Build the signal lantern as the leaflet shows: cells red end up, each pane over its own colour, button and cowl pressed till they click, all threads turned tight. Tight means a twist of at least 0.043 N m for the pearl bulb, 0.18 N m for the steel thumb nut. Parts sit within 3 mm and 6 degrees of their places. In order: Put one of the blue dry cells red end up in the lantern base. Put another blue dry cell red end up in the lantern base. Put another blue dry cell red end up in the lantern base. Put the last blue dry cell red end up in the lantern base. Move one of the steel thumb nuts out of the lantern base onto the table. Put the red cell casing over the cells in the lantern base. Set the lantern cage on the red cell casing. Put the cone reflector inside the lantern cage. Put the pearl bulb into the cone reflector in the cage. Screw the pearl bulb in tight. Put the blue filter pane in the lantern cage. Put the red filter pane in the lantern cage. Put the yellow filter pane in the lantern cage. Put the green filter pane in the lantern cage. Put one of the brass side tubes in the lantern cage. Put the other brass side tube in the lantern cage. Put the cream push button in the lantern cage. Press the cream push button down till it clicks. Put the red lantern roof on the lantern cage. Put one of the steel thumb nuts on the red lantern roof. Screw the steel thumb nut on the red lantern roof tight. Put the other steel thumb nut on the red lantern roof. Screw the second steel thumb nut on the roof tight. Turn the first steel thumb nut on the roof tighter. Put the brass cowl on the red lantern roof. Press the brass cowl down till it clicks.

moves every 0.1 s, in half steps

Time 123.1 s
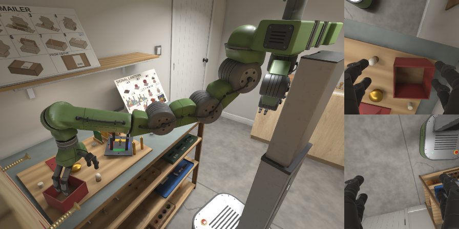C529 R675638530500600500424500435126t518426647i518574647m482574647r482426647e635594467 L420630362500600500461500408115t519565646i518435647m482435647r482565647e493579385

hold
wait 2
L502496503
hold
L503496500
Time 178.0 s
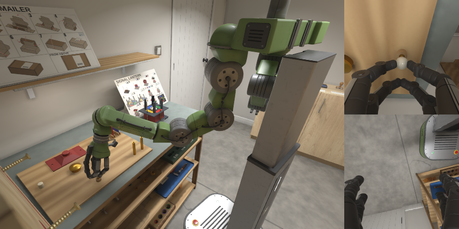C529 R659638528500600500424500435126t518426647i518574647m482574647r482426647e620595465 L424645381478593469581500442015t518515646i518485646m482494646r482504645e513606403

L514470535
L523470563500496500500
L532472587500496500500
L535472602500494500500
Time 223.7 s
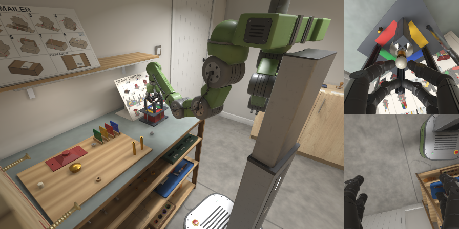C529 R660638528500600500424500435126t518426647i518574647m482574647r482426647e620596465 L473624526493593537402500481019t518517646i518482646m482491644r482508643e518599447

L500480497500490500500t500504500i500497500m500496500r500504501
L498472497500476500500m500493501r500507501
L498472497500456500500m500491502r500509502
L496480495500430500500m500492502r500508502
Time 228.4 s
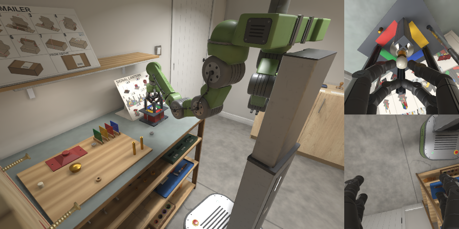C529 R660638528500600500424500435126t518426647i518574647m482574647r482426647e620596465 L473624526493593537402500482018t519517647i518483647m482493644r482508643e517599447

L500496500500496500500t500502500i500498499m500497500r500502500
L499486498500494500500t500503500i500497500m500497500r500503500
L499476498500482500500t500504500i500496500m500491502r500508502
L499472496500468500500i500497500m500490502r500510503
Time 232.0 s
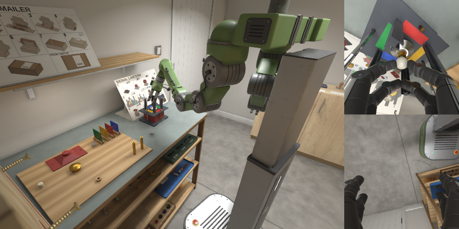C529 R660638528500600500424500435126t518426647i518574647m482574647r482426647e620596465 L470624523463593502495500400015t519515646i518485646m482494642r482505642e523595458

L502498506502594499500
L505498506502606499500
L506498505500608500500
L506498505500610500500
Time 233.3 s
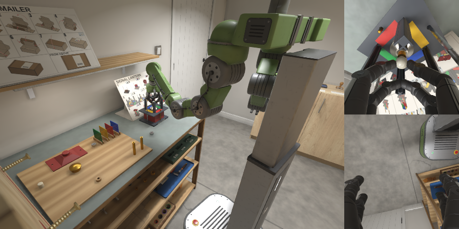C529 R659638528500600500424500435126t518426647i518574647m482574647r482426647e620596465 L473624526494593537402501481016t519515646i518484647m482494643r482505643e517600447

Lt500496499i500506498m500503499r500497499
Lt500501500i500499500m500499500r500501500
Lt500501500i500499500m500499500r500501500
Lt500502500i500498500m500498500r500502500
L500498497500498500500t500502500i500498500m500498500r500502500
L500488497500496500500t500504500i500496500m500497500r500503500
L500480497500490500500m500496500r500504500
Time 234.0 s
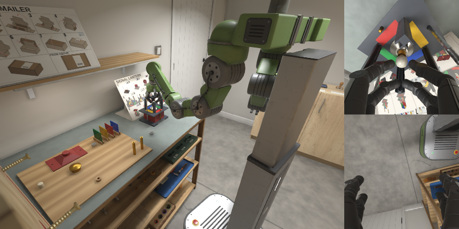C529 R659638528500600500424500435126t518426647i518574647m482574647r482426647e620596465 L472622526493593537402501480024t520520646i518480647m482490643r482509643e517599447

L499474498500474500500t499502500i500498500m500492502r500509502
L498474497500456500500
L496480495500430500500m500493503r500508503
L494488492498408501500m500495502r500505502
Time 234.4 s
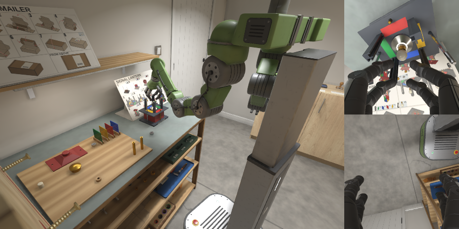C529 R660638528500600500424500435126t518426647i518574647m482574647r482426647e620596465 L471618526480593531417501444026t519521646i518479647m482482645r482518645e519599449

L494494492498398501500m500496501r500504501
L495496491500394500500m500497501r500503501
L497502490500394500500
L497506490500398500500t500501500
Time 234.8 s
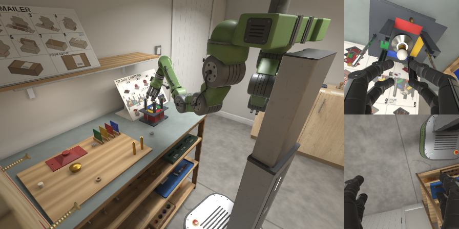C529 R660638528500600500424500435126t518426647i518574647m482574647r482426647e620596465 L470618523464593509477500403026t519521646i518479647m482479647r482521647e522596455

L500514490500416500500
L500520493500436500500
L501524494500462500500
L501522494500482500500
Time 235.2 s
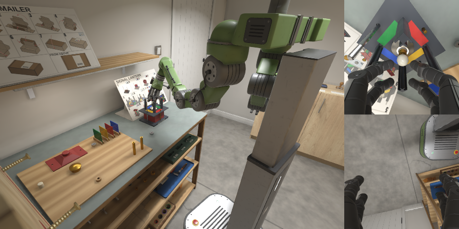C529 R660638528500600500424500435126t518426647i518574647m482574647r482426647e620596465 L470623522464593494516500401027t519522646i518479647m482479647r482521647e522593461

L501514494500494500500
hold
hold
L500498497t500498500i500503500m500503500r500497500
L500498497501500502500t500492500i500509500m500508500r500491500
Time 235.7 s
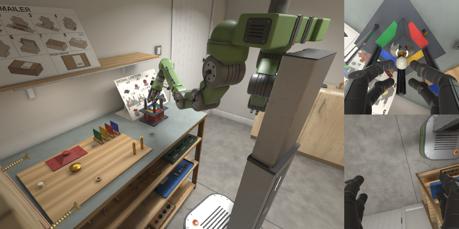C529 R660638528500600500424500435126t518426647i518574647m482574647r482426647e620596465 L470624522464593493518500402025t519521646i518480647m482480647r482520647e522593460

L500498497501502502500t500491500i500508500m500508500r500492500
Lt500496499i500507498m500507498r500493498
Lt500492496i500514493m500513494r500487494
L500500497500502500500t500486493i500523489m500519490r500481490
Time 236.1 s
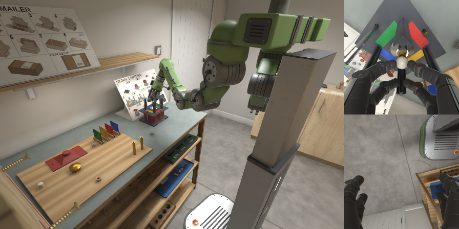C529 R660638528500600500424500435126t518426647i518574647m482574647r482426647e620596465 L470624522463593494517500401016t519516646i518485646m482492643r482508644e523594460

L500498497500506500500
L502498499500510500500t500485494i500523490m500513494r500487494
L500498500500522500500
L500498500500540500500
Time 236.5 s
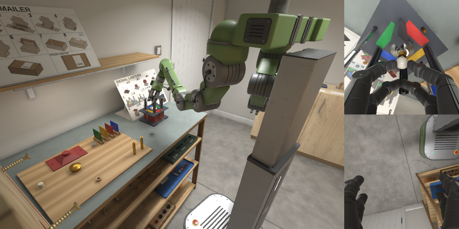C529 R660638528500600500424500435126t518426647i518574647m482574647r482426647e620596465 L470624522463593498505500400014t519516646i518485646m482494642r482505643e523595459

L502498503500568500500
L502498506500594500500
L502500506500608500500
L502500506501610502500
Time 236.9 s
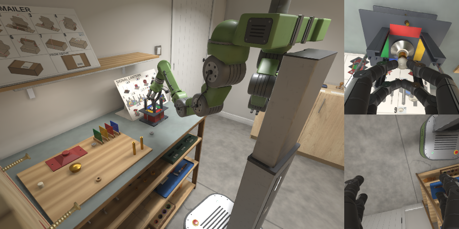C529 R660638528500600500424500435126t518426647i518574647m482574647r482426647e620596465 L471623524469593521443500418012t520515646i518487646m482494643r482505643e523600452

L502500506501610502500
L502500506500608500500
L501504504500590500500t498489496i501516493m500509496r500491496
L502504503501566502500i501518492
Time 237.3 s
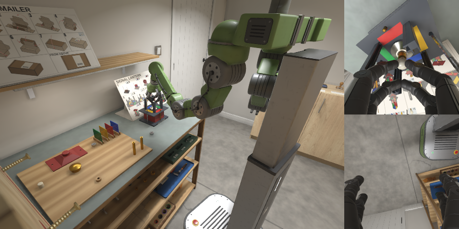C529 R660638528500600500424500435126t518426647i518574647m482574647r482426647e620596465 L473623525490593536404500471009t520512645i518487646m482494643r482506643e519600447

L501504504501538502500t498494498i501514494m500506498r500494498
Lt498499500i501508497m500500501r500501501
Lt498500501i501506498m500499501
Li502506497r500501500
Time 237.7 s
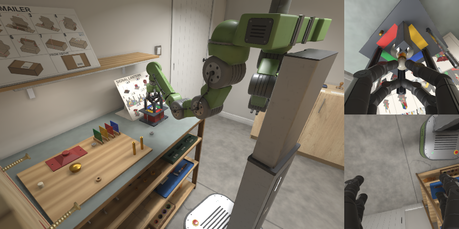C529 R660638528500600500424500435126t518426647i518574647m482574647r482426647e620596465 L473623525493593537402500482011t520513645i518487646m482493644r482507644e517600447

L500502503500500500500t498499500i502507498
L500502500i502507497
Li502507498
Li502506498
L502500499500500500500i502506498
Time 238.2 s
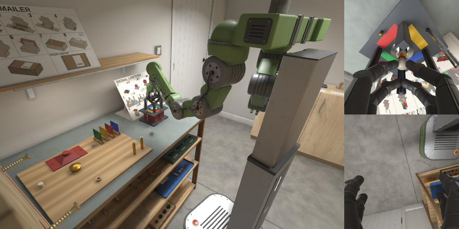C529 R660638528500600500424500435126t518426647i518574647m482574647r482426647e620596465 L473623525493593536402500482011t519514645i518487646m482493644r482508644e517600447

Li502506498
Li502506498
Li502506498
L502498499500500500500i502506498
Li502506498
Li502505498
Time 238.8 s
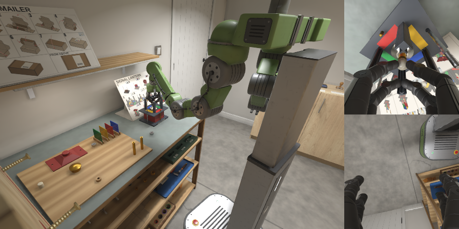C529 R659638528500600500424500435126t518426647i518574647m482574647r482426647e620596465 L473623525494593536401500483011t519514646i518488646m482493644r482508644e517600447

Lt500497499i502505498
Li502505498
Lt500498499i501503499
Lt499500500i500501500
Lt500501500i500499500m500499500r500501500
Lt500502500i500498500m500498500r500502500
Lt500502500i500497500m500497500r500503500
Lt500503500i500497500m500496500r500504500
Lt500506500i500494500m500491501r500508501
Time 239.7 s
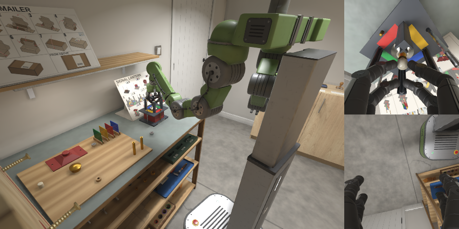C529 R660638528500600500424500435126t518426647i518574647m482574647r482426647e620596465 L473623525494593536402500483018t519518646i518484646m482489644r482511644e517600447

Lm500490502r500509502
Lt500502501i500495501r500508502
Lt500500501m500495502r500506502
L499492498m500497501
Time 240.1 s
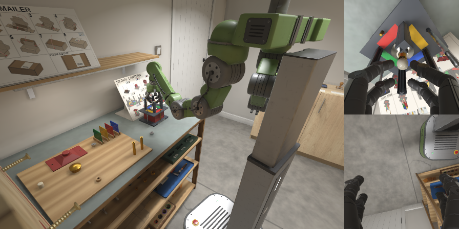C529 R660638528500600500424500435126t518426647i518574647m482574647r482426647e620596465 L473623525494593536402500483026t519521647i518479647m482480646r482520646e517600447

L498480504503498500500
L492466503503496500500
L486460495500494500500m500499500
L471462479496488498500
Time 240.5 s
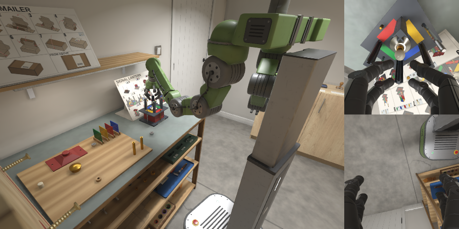C529 R660638528500600500424500435126t518426647i518574647m482574647r482426647e620596465 L471617525492593536402500479026t519521647i518479647m482479647r482521646e516597448

L451468462493480498500
L431476450490472497500
L418484442489468496500
L416494436489468496500
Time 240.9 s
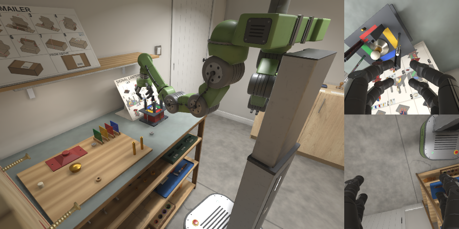C529 R660638528500600500424500435126t518426647i518574647m482574647r482426647e620596465 L456612515488595528408501460026t519521647i518479647m482479647r482521647e509592448

L419506431490468497500
L424518425492470496500
L431526420492470496500
L435530419493472498500
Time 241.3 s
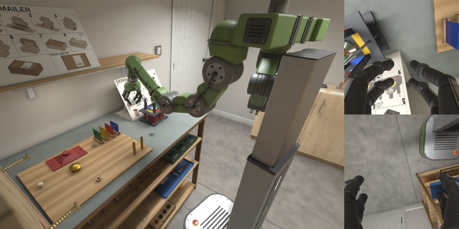C529 R659638528500600500424500435126t518426647i518574647m482574647r482426647e620596465 L440617499486597520419500442026t519521647i518479647m482479647r482521647e503591444

L436534420495472496500
L436536420494472495500
L436536420494472495500
L440536422495472496500
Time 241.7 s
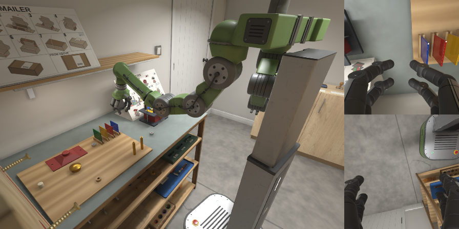C529 R659638528500600500424500435126t518426647i518574647m482574647r482426647e620596465 L427624483487598513432501427026t519521647i518479647m482479647r482521647e497591438

L446532430495474496500
L459528443496480498500
L475524464497488500500
L488520481500494500500
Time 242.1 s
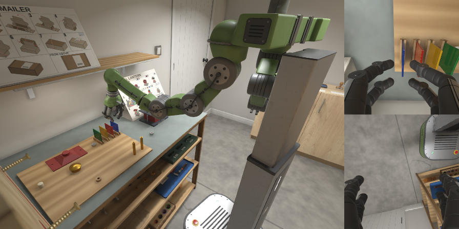C529 R659638528500600500424500435126t518426647i518574647m482574647r482426647e620596465 L419631473487599509442500419026t519521647i518479647m482479647r482521647e492592433

L498508494500498500500
hold
hold
hold
hold
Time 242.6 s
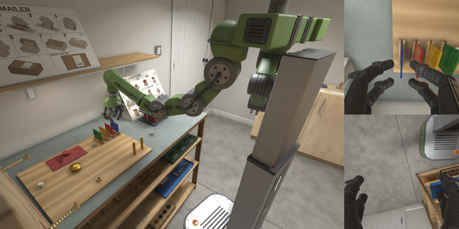C529 R659638528500600500424500435126t518426647i518574647m482574647r482426647e620596465 L419631473487599509442500419026t519521647i518479647m482479647r482521647e492592433

L503498500
L504498502
hold
hold
hold
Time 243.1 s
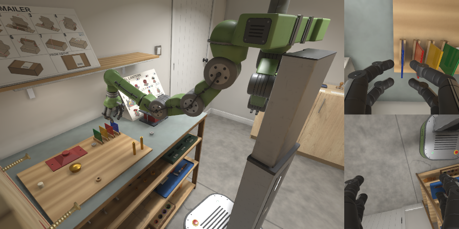C529 R659638528500600500424500435126t518426647i518574647m482574647r482426647e620596465 L419631473487599509442500419026t519521647i518479647m482479647r482521647e492592433

L503508498t500494500i500505500m500505500r500495500e497514502
L503516498
L503522500t500494500i500505500m500505500r500495500
L501518502t500499500i500502500m500501500r500499500
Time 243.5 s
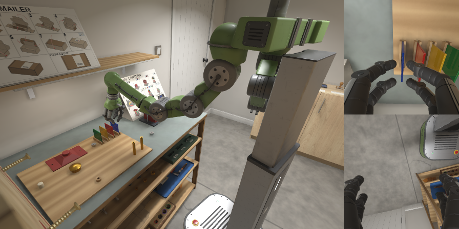C529 R659638528500600500424500435126t518426647i518574647m482574647r482426647e621597465 L419635473487599509442500419016t519515647i518484647m482483647r482516647e493595433

L503526500t500495498i500508498m500507498r500493498
L502526499t500499500i500502500m500502500r500498500
L502516499t500496499i500505499m500505499r500495499
Lt500501501i500499501m500500501r500501501
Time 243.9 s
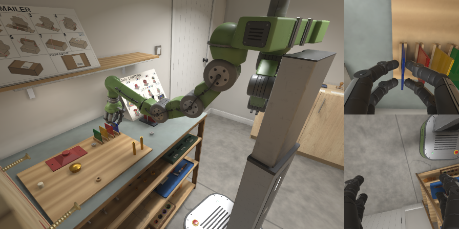C529 R659638528500600500424500435126t518426647i518574647m482574647r482426647e621597465 L419639473487599509442500419009t519512646i518488646m482487646r482513646e493596433

L502498499
hold
Lm500499500
Li500499500
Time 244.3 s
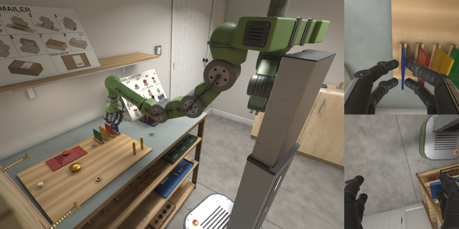C529 R659638528500600500424500435126t518426647i518574647m482574647r482426647e621597465 L419639473487599509442500419011t519513647i518487647m482486647r482514647e493596433

Lt500495500i500505500m500505500r500495500
Lm500505500
Lt500495500i500506500r500495500
Lt500495500i500506500m500505500r500495500
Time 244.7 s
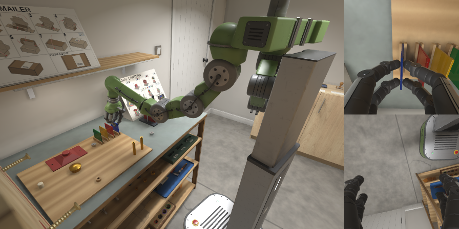C529 R659638528500600500424500435126t518426647i518574647m482574647r482426647e621597465 L419639473487599509442500419002t519509647i518491647m482491647r482509647e493596433

Lt500499500i500501500m500505500r500495500
Lt500497499i500504498m500503499r500497499
Lt500492496i500512494m500510495r500490495
Lt500487494i500519491m500517491r500483491
Lt500485492i500521489m500520489r500481489
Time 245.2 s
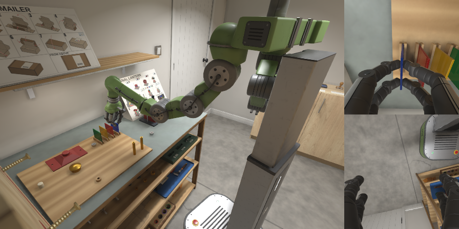C529 R659638528500600500424500435126t518426647i518574647m482574647r482426647e621597465 L419639473487599509442500419000t519507647i518493647m482492646r482507646e493596433

L502490499m500519490
L502472499r500482490
L505456504500502500500r500482491
L513448510500508500500
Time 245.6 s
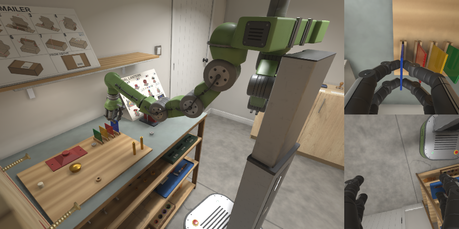C529 R659638528500600500424500435126t518426647i518574647m482574647r482426647e621597465 L419633474487599509441500419000t519507646i518493647m482492646r482507646e493595433

L527444525500522500500
L546442543501540502500
L558442559501552502500
L566440566501558502500
